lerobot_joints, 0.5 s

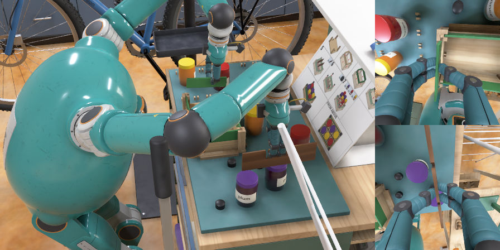R joints 141 81 -101 99 -69 97 -47, 489 -299 1058, 0 -13 -99, 1 -99 13, 0, tips 0 -9 145, 12 6 146, -12 8 146. L joints 138 56 -90 110 -60 94 -11, 400 99 1025, -8 17 -98, -1 -99 -17, 0, tips 0 8 144, 12 -7 146, -12 -7 146. Torso joints 410. Base. Camera 177 -1278 1935, 8 78 -62, 99 -13 -4
{"right_j1.pos": 140.7, "right_j2.pos": 80.8, "right_j3.pos": -100.8, "right_j4.pos": 99.3, "right_j5.pos": -68.7, "right_j6.pos": 96.6, "right_j7.pos": -46.7, "right_grip.pos": 0, "right_thumb_x.pos": 0.0, "right_thumb_y.pos": -8.7, "right_thumb_z.pos": 145.5, "right_index_x.pos": 11.5, "right_index_y.pos": 6.0, "right_index_z.pos": 145.9, "right_middle_x.pos": -11.5, "right_middle_y.pos": 8.0, "right_middle_z.pos": 146.0, "left_j1.pos": 137.5, "left_j2.pos": 56.4, "left_j3.pos": -89.5, "left_j4.pos": 109.6, "left_j5.pos": -59.8, "left_j6.pos": 93.5, "left_j7.pos": -11.3, "left_grip.pos": 0, "left_thumb_x.pos": 0.0, "left_thumb_y.pos": 8.4, "left_thumb_z.pos": 144.3, "left_index_x.pos": 11.5, "left_index_y.pos": -7.3, "left_index_z.pos": 145.8, "left_middle_x.pos": -11.5, "left_middle_y.pos": -7.5, "left_middle_z.pos": 145.6, "t1.pos": 410.4, "forward.pos": 0.0, "left.pos": 0.0, "turn_left.pos": 0.0}

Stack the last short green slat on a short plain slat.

{"right_j1.pos": 140.7, "right_j2.pos": 80.7, "right_j3.pos": -100.8, "right_j4.pos": 99.2, "right_j5.pos": -68.7, "right_j6.pos": 96.6, "right_j7.pos": -46.7, "right_grip.pos": 0, "right_thumb_x.pos": 0.0, "right_thumb_y.pos": 17.2, "right_thumb_z.pos": 130.4, "right_index_x.pos": 11.5, "right_index_y.pos": -18.2, "right_index_z.pos": 131.8, "right_middle_x.pos": -11.5, "right_middle_y.pos": -12.1, "right_middle_z.pos": 135.9, "left_j1.pos": 136.4, "left_j2.pos": 56.6, "left_j3.pos": -89.6, "left_j4.pos": 109.6, "left_j5.pos": -59.9, "left_j6.pos": 92.8, "left_j7.pos": -11.5, "left_grip.pos": 0, "left_thumb_x.pos": 0.0, "left_thumb_y.pos": -17.5, "left_thumb_z.pos": 128.8, "left_index_x.pos": 11.5, "left_index_y.pos": 13.0, "left_index_z.pos": 135.6, "left_middle_x.pos": -11.5, "left_middle_y.pos": 12.8, "left_middle_z.pos": 135.3, "t1.pos": 410.4, "forward.pos": -0.1, "left.pos": 0.1, "turn_left.pos": 0.0}
